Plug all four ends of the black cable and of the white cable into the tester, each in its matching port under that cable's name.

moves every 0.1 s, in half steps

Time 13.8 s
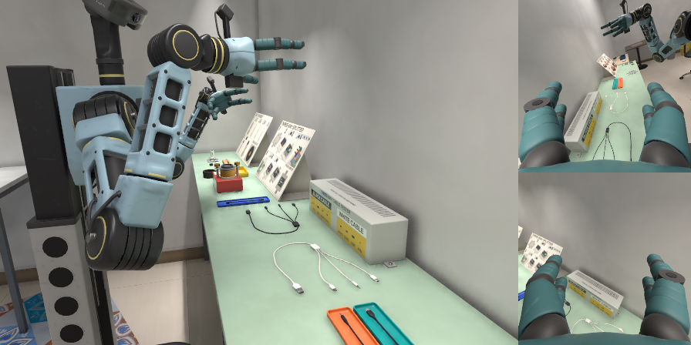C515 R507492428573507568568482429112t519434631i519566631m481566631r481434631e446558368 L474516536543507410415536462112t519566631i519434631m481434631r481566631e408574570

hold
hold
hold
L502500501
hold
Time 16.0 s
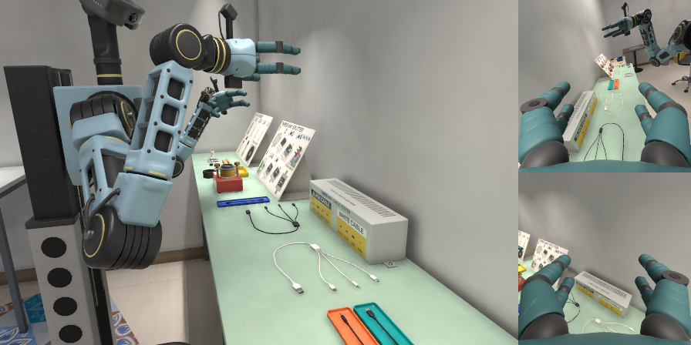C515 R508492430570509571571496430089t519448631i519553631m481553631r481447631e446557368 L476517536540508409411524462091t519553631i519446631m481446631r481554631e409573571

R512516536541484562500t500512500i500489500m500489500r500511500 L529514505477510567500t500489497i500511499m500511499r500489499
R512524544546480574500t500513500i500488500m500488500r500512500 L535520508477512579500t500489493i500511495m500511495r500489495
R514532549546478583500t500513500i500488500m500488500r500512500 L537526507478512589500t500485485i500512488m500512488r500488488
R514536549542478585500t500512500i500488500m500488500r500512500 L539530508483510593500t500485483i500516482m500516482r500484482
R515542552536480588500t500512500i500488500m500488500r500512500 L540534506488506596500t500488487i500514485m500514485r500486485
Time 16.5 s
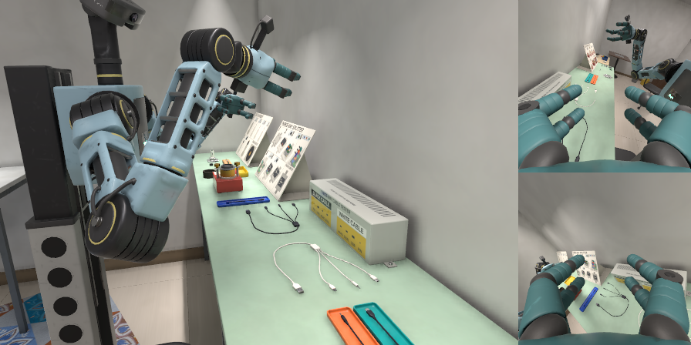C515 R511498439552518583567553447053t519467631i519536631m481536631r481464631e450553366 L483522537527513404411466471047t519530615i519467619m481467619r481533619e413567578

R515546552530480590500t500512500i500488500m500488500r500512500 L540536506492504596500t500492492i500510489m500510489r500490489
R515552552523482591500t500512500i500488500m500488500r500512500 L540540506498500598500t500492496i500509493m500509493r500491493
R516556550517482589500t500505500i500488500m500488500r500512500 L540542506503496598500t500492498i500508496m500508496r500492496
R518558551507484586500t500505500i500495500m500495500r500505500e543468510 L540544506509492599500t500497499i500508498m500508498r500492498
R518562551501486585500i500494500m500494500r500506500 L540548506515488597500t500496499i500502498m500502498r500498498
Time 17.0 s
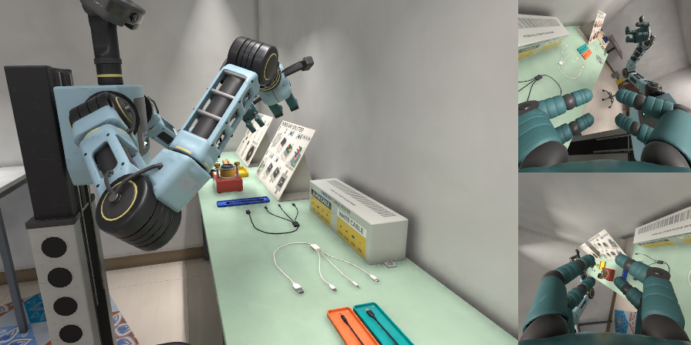C515 R514509450525531592526589463026t519480631i519522631m481522631r481478631e455546366 L491530538513527405453417470025t519520609i519480610m481480610r481520610e419557585

R517564553491488582500t500503499i500495499m500495499r500505499 L540550506519484598500t500493496i500507495m500507495r500493495
R516566554485490581500t500509497i500486495m500486495r500514495 L540552506523480595500t500498499i500503498m500503498r500497498
R516568554475492578500t500503500i500496499m500496499r500504499 L538554505527474591500t500497498i500507497m500507497r500493497
R516572554468496574500t500506498i500491497m500491497r500509497 L539554503531468588500t500503502i500499502m500499502r500501502
R516574554462502568500t500495501i500505502m500505502r500495502 L539556503536464584500t500502502
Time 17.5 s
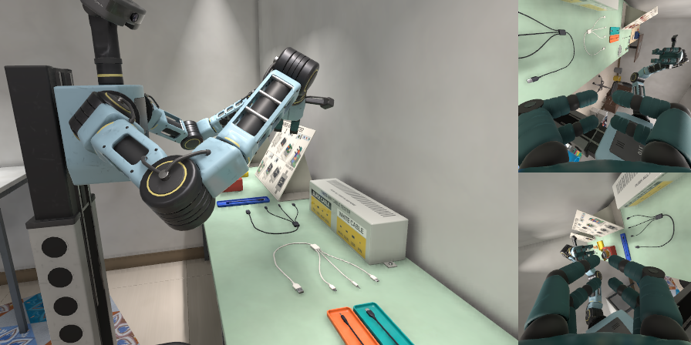C515 R517522460500547588483587454010t519487630i519513629m481513629r481487629e468541374 L499541539503545411511411455015t519516607i519485606m481485606r481515606e428548586

R515576556456506563500t500495501 L539558503539460581500
R513576555452510558500t500495502 L537560503541454578500
R513578555446514552500 L537562503546450574500
R513580555443520546500 L537562503547444567500
R513580555440524538500 L537564503549440564500e541480475
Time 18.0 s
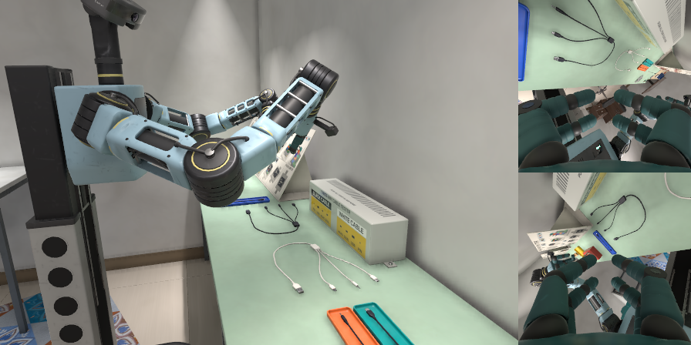C515 R520541472479571567446549431020t519482631i519518631m481517631r481483631e480537388 L508555541496571430572453449020t519518609i519482609m481482609r481518609e436541584

R513582555438528530500 L536564502550434558500e540484474
R511584554435532523500 L536566502552432551500
R511586554434538516500 L536566502553428545500
R511586554433542509500 L537568500554426539500
R511588554436546499500 L535570499553422532500
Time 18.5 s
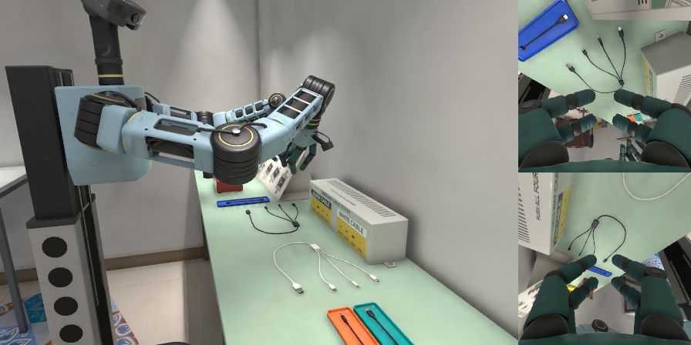C515 R523559482479591535425507434020t519482631i519518631m481518631r481482631e487533405 L516569542495590457598497483020t519518609i519482609m481482609r481518609e444538578

R509590553438550493500 L536570497554420526500
R509590553441552483500 L535572499554418518500
R508592552442554477500 L533572498552418513500
R508596548448552474500 L531576497549422507500
R506602542456548473500 L527580497545430502500
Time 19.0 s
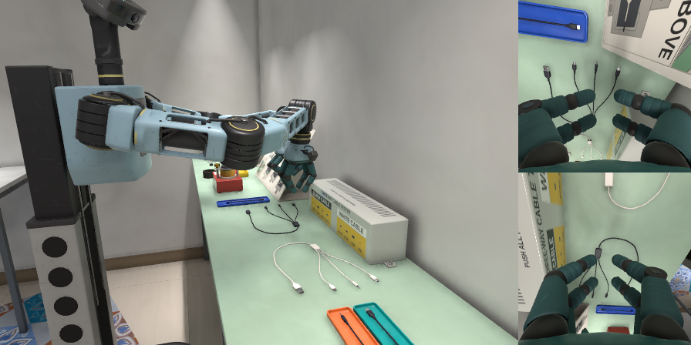C515 R526578492495600500406495465020t519482631i519518631m481518631r481482631e489531425 L523585543498599489592506539020t519518609i519482609m481482609r481518609e450538571

R504604530470534479500 L518582496532452500500
R500600516 L509580496
R499588506495506493500 L502570497
R496570503 L497556496
R497546501 L497534496501500498500
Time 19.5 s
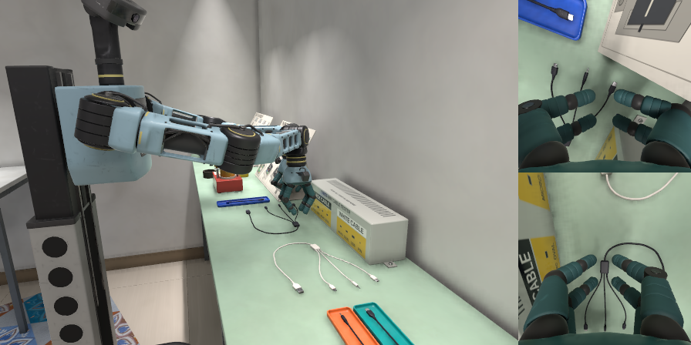C515 R526596495502599490403499477020t519482631i519518631m481518631r481482631e486536435 L525599543499600500584501554020t519518609i519482609m481482609r481518609e452542565

L497516496
hold
hold
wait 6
R497498498
R496498495 L497496498
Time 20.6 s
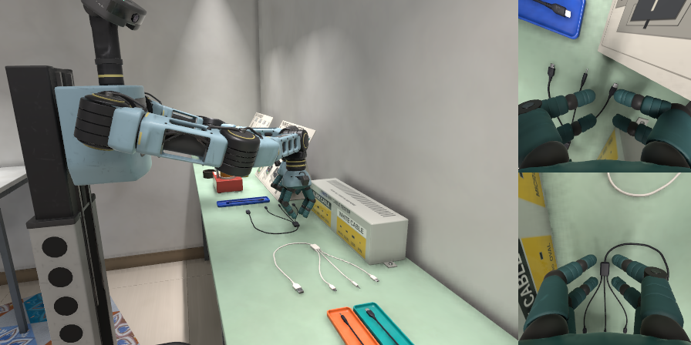C515 R526598495502599490403500476020t519482631i519518631m481518631r481482631e485537435 L525600543500600500584500554020t519518609i519482609m481482609r481518609e451543565

hold
R496498495
L497498498
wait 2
R498498499t500496500i500504500m500504500r500496500
hold
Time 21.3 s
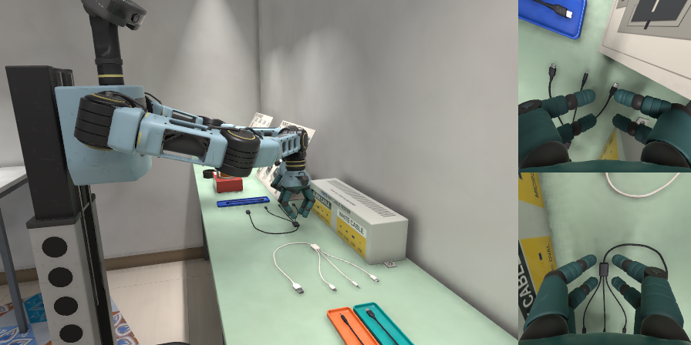C515 R526597494502599490403500476021t519481631i519518631m481518631r481482631e485537434 L525600543500600500584500554020t519518609i519482609m481482609r481518609e451543565

hold
hold
R497502498
R498520495
R499540493
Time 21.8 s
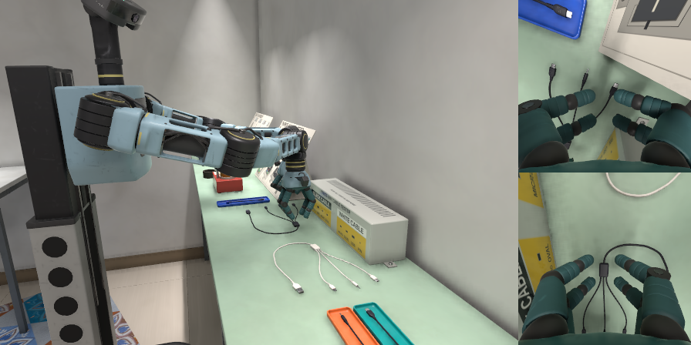C515 R526599494502599490403500476028t519478631i519522631m481522631r481478631e485537434 L525600543500600500584500554020t519518609i519482609m481482609r481518609e451543565

R501548494
R500540496
R498524499
hold
hold
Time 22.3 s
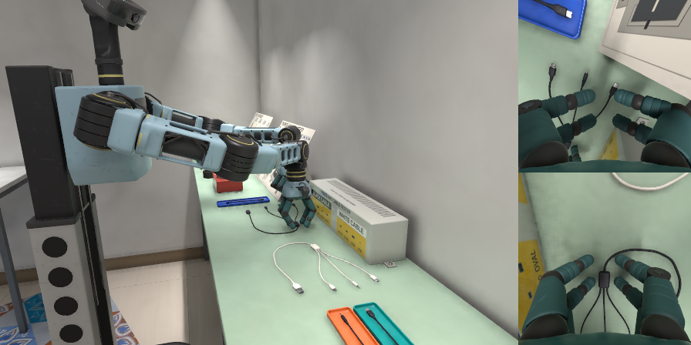C515 R526606494502599490403500476028t519478631i519522631m481522631r481478631e484540435 L525600543500600500584500554020t519518609i519482609m481482609r481518609e451543565

hold
hold
Rt500505500i500496500m500496500r500504500
hold
Rt500505500i500496500m500496500r500504500
Rt500505500i500496500m500496500r500504500
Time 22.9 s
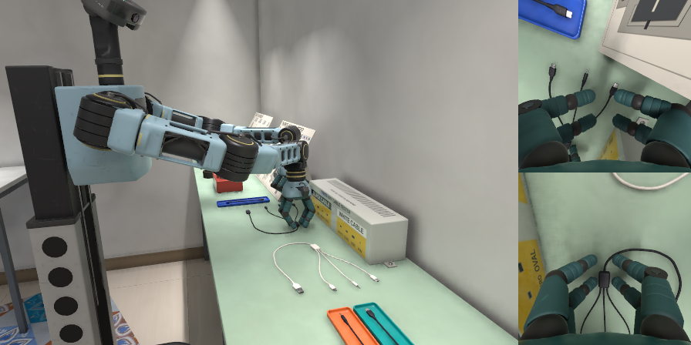C515 R526606494502599490403500476019t519483631i519518631m481518631r481482631e484540435 L525600543500600500584500554020t519518609i519482609m481482609r481518609e451543565

Ri500496500m500496500r500504500
Rt500503499i500497499m500497499r500503499
Rt500508497i500488496m500488496r500512496
Rt500513494i500481491m500480491r500520491
R497498489
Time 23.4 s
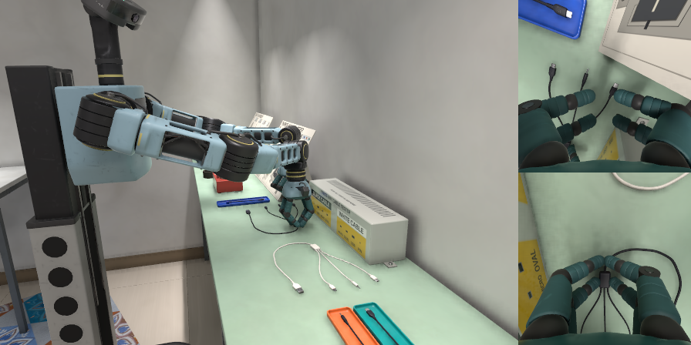C515 R526605494502599490403500476000t519494628i519505627m481514630r481486630e484540435 L525600543500600500584500554020t519518609i519482609m481482609r481518609e451543565

R497498473t500494503i500507504m500499501r500501501
R495500463
R497504460m500506504r500495504
R497506469m500506503r500495503
Rm500503501
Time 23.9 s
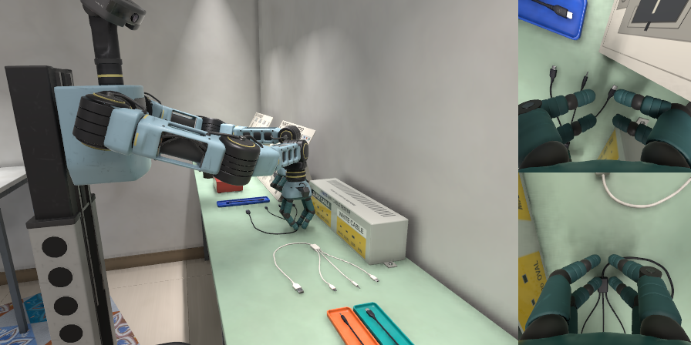C515 R526604489503600491403501476010t519487631i519513631m481514632r481488630e485541429 L524600543500600500584500554020t519518609i519482609m481482609r481518609e451543565

Ri500501500m500501500r500496502
Rm500499499r500496502
hold
hold
hold
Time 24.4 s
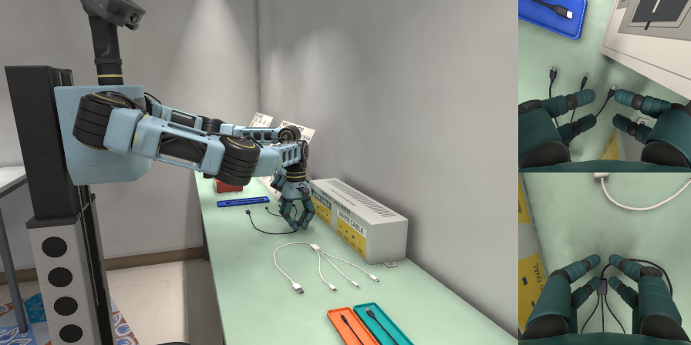C515 R526604489503600491403501476011t519487631i519514631m481513631r481487631e485541428 L525600543500600500584500554020t519518609i519482609m481482609r481518609e451543565

R498498495t500491500i500508500m500509500r500487502
R498490495r500485502
R500486504i500507500r500484502
R498484515r500493500
R498490524r500502499
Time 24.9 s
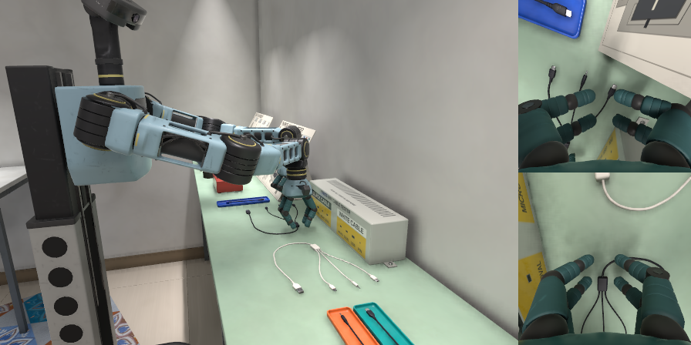C515 R526603489502600490403500476027t519478631i519521631m481522631r481473632e486540429 L525600543500600500584500554020t519518609i519482609m481482609r481518609e451543565

R497498526r500505499
R498508520
R499514511
R498516503
R498514499
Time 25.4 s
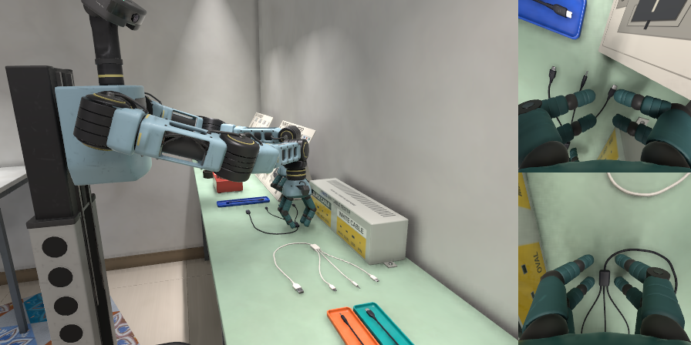C515 R526605493502599490403499476028t519478631i519522631m481522631r481477632e485540433 L525600543500600500584500554020t519518609i519482609m481482609r481518609e451543565

hold
hold
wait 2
Rt500506500i500494500m500495500r500506500
hold
Rt500506500m500495500r500506500
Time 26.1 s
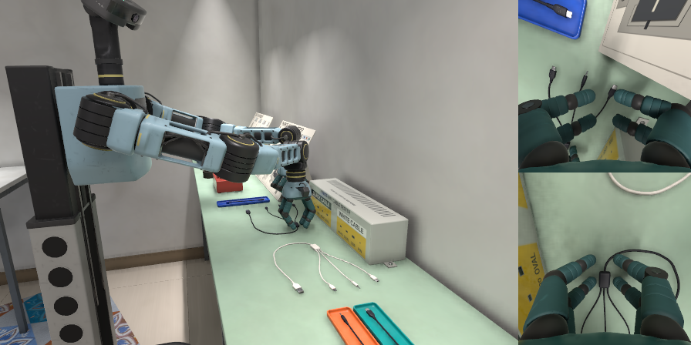C515 R526605493502599490403500476020t519482631i519518631m481519631r481481632e484540434 L525600543500600500584500554020t519518609i519482609m481482609r481518609e451543565

Rt500504500i500495500m500495500r500505500
Rt500503499i500496499m500497499r500504499
Rt500508497i500488495m500489496r500512495
Rt500501500i500499500m500497500r500502499
Rr500502500
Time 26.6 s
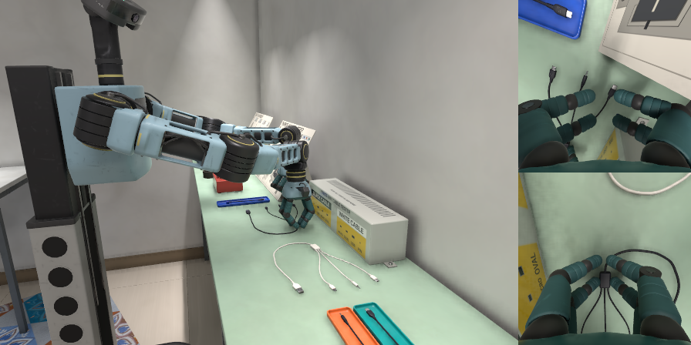C515 R526605493502599490403500476003t519490630i519509629m481515631r481486631e484540434 L525600543500600500584500554020t519518609i519482609m481482609r481518609e451543565

hold
R497500498m500496500
R497500489t500499500
R496500475r500504499
R497500464m500496499
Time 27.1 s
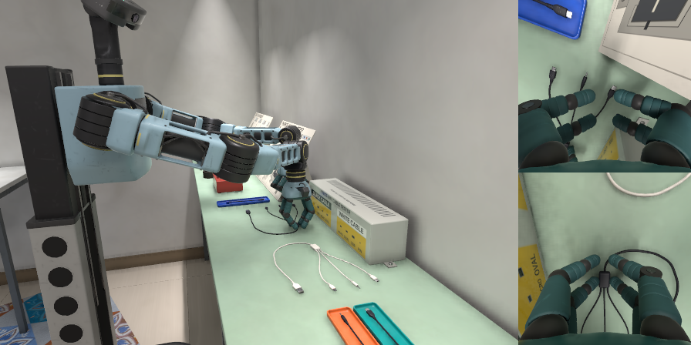C515 R526605492502599490403500476010t519487631i519513631m481515632r481484632e485540432 L525600543500600500584500554020t519518609i519482609m481482609r481518609e451543565

R497500464r500505499e501512469
R497500473
Rm500495498
Rr500506498
hold
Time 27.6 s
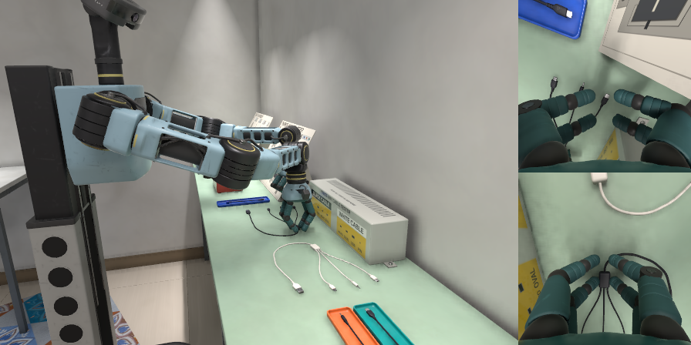C515 R526605487502600490403500476011t519486631i519513631m481515632r481485632e485542427 L525600543500600500584500554020t519518609i519482609m481482609r481518609e451543565

Rm500495498
hold
Rt500494500i500506500m500501498r500501498
Rt500493500i500508500m500504499r500498498 L498500499500502500500
R498496499t500494500m500505499r500497498 L498502499500504500500
R498480499m500504499r500497498 L499504497500506500500
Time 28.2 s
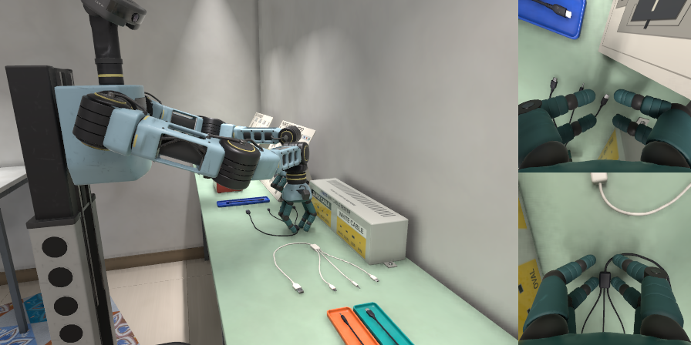C515 R526606487502599490403500476023t519480631i519519631m481518630r481483630e485542427 L525600543500600500585500553020t519518609i519482609m481482609r481518609e451543565

R496464503503502499500m500503500r500496500 L499506497500508500500
R489452517512508500500m500502501r500497501 L501506498500510500500
R479450534522516501500 L500508500500512500500
R467456555533524502500 L500508500500512500500
R459466569542528503500 L500508500501512498500
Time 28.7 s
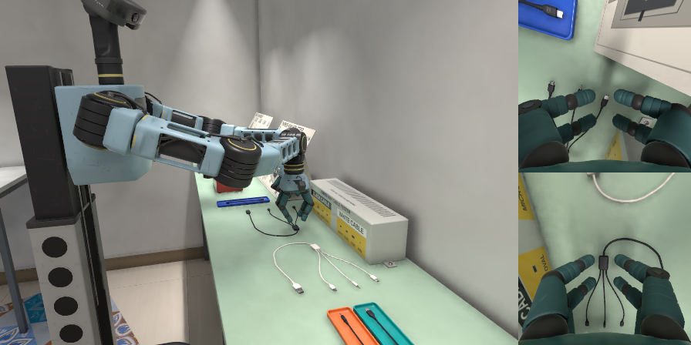C515 R524597492502600500401502483026t519479631i519521631m481521631r481479631e486541424 L525602543499600500588500547020t519518609i519482609m481482609r481518609e452543564

R456474576546532503500 L500508500501512498500
R455478578549532502500 L500508500500512500500
R457480574548532504500 L498506499500512500500
R459482569544528504500 L498506499500510500500
R466486557537524503500 L499504497500508500500
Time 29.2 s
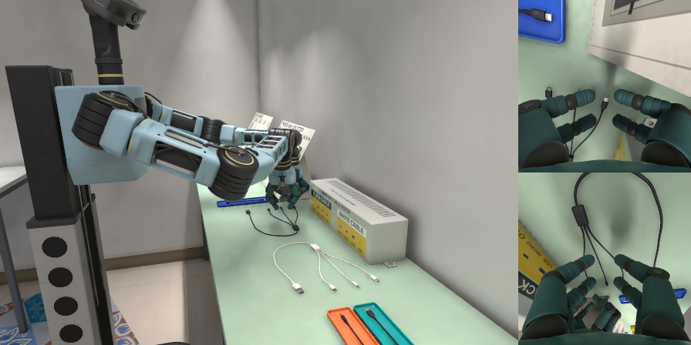C515 R515593508504595530400502505026t519479631i519521631m481521631r481479631e484546421 L526604543500600500592500539020t519518609i519482609m481482609r481518609e452543564

R471488544529518502500 L498504499500506500500
R481494526518512501500
R490496513 L498500499
R495498504504502500500
hold
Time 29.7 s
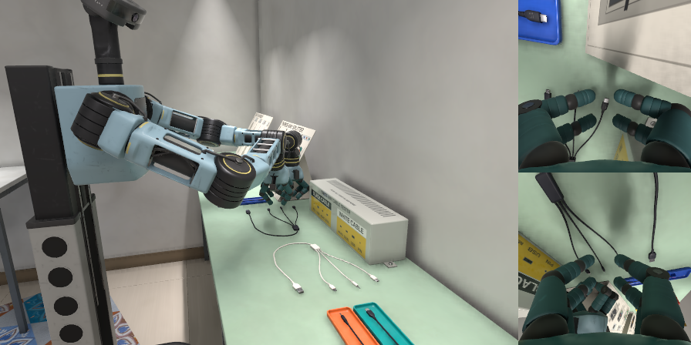C515 R512592514506591541401500514026t519479631i519521631m481521631r481479631e482550419 L526605543500600500593500537020t519518609i519482609m481482609r481518609e452543563

hold
hold
hold
L498516499
L498532499
L498538499
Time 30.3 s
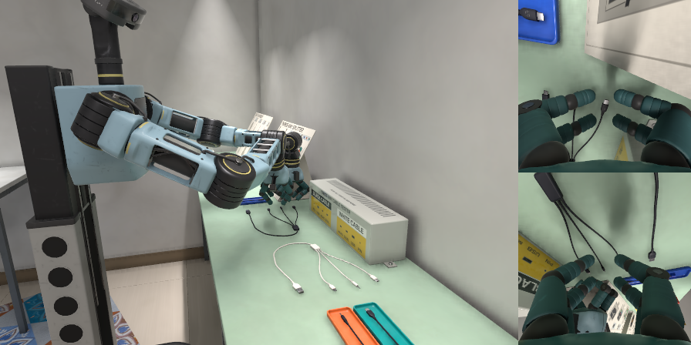C515 R512591514506591542401500514026t519479631i519521631m481521631r481479631e482550419 L526607543499600500593501537020t519518609i519482609m481482609r481518609e452544563

L499532497
L498522499
L498514499
L498508499
L497506498
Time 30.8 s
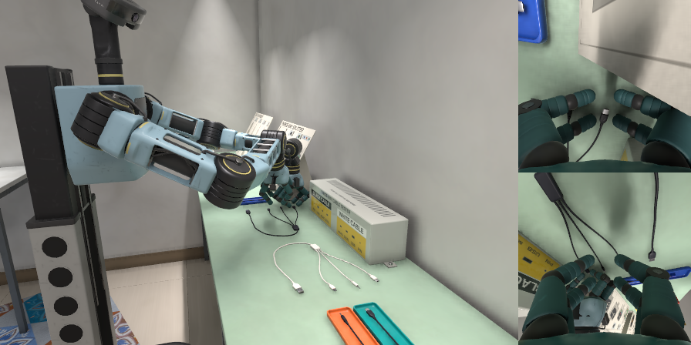C515 R512591514506591542401500514026t519479631i519521631m481521631r481479631e482550419 L526611543499600500593501537020t519518609i519482609m481482609r481518609e452545561

hold
hold
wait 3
L498496499
L497492498r500500501
hold
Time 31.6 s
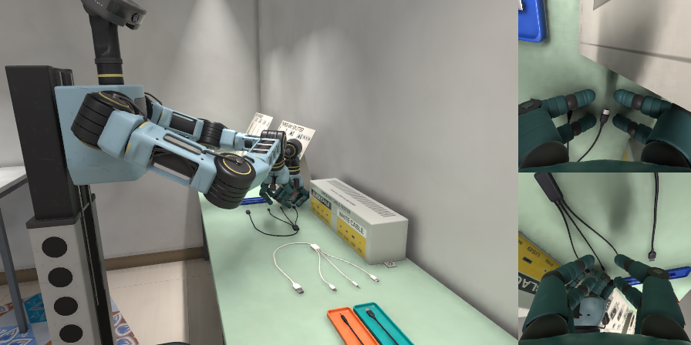C515 R512592514506591542401500514026t519479631i519521631m481521631r481479631e482550419 L526612542500600500593500537020t519518609i519482609m481482609r481518609e452545561

hold
L498496499
hold
hold
hold
Rt500502499i500497499m500497499r500502499 Lt500495500i500504501m500504501r500495500
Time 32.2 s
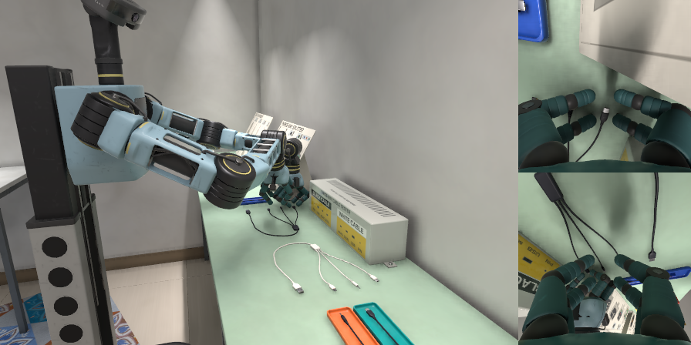C515 R512591514506591542401500514026t519479631i519521631m481521631r481479631e482550419 L526611542500600500593500537020t519518609i519482609m481482609r481518609e452545561

Rt500508498i500487496m500487496r500512497
Rt500502499i500496499m500496499r500504499 Lt500495500i500505500m500505500r500495500
Rt500509498i500487496m500487496r500513496 Lt500495500i500505500m500505500r500495500
Rt500498501i500504502m500504502r500496502 Lt500495500i500505500m500505500r500495500
Lt500495500i500505500m500505500r500495500
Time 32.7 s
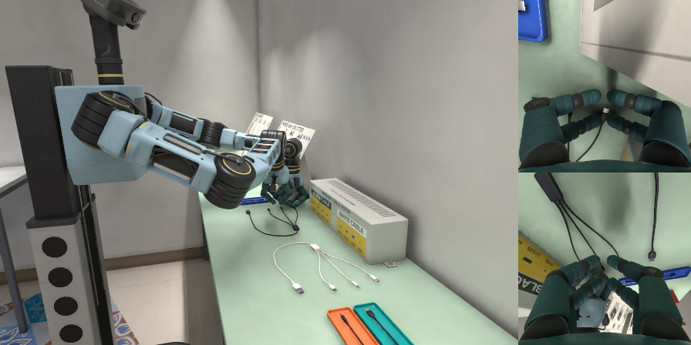C515 R512591514506591542401500514011t519485630i519512629m481512629r481487629e482550419 L526611542500600500593500537004t519509609i519489609m481489609r481510609e452545561

Lt500495500i500505500m500505500r500495500
Rt500498501 Lt500496500i500505500m500501500r500499500
R498502499 Lt500500499i500501500m500501499r500499499
R500506500 L498498499t500499498i500503497m500505496r500495496
R501512503 L497488498t500500499i500501498m500503498r500497498
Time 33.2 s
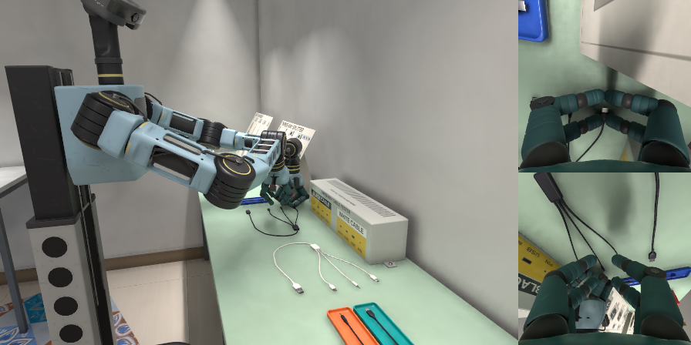C515 R512592514506591542401500514019t519482631i519517631m481517631r481482631e482550419 L526611542500600500593500537000t519507609i519493609m481491609r481509609e452545561

R501516507 L496474495t500498498i500503497m500505497r500495497
R500520509 L492466493501508498500t500499499i500501499m500502498r500498498
R499522511 L483468489500522500500
R500522512 L475474488500534500500
R501520514 L469480485500542500500m500502499e487506520
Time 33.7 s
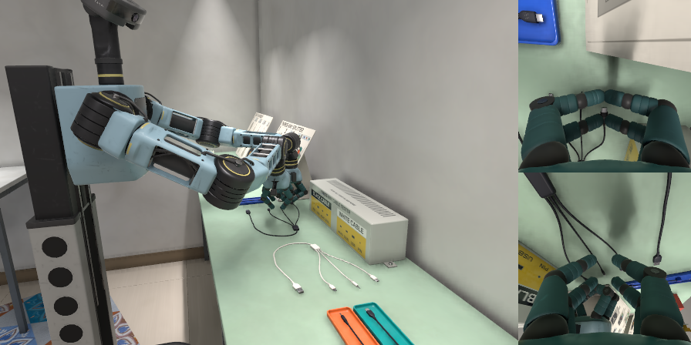C515 R512596516506591542401500514020t519482631i519517631m481517631r481482631e481551421 L524606541500600500597500526000t519506608i519493608m481491609r481508609e451544564

R502518517 L468484484500544500500r500498499
R502516517 L467484482500544500500
R499516518 L469486483499542502500
R500514516 L470486484499540502500
R499512513 L473488487499534502500
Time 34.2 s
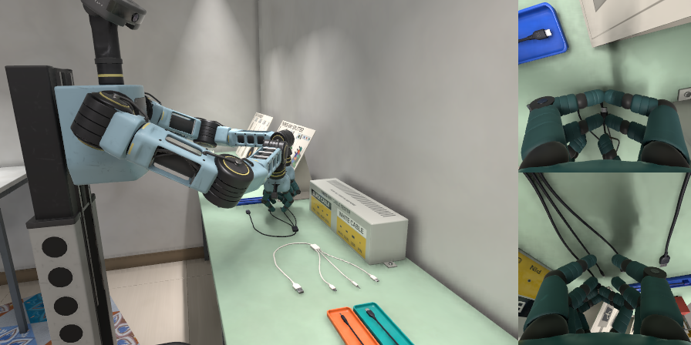C515 R513600520506591542401500514020t519482631i519517631m481517631r481482631e481551425 L518603538500600500600500497000t519506608i519493608m481491609r481508609e448545569

R500508512 L479490488500528500500
R499506506 L484492491500518500500
hold
hold
R498500499 L498498499500502500500
hold
